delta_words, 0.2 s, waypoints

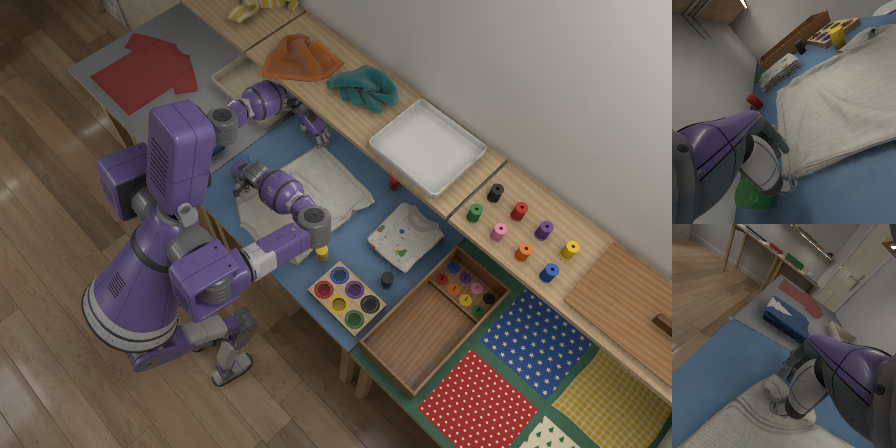R -306 1587 993, -4 100 5, -59 -6 80, 34, tips 15 22 125, 21 71 126, 4 71 126, -12 72 122. L -61 1583 1175, 5 100 -1, -77 4 63, 34, tips 15 -22 124, 21 -71 125, 4 -71 125, -13 -72 122. Base. Camera 2353, 1 88 47, 100 -1 0

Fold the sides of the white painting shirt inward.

R down 7 tipaway 0t500500500i500499500m500500500 L left 3 down 11 near 1 tipaway 1 ccw 4 tipright 1 close 1t500500500i500500500m500501500r500500500 B500500500
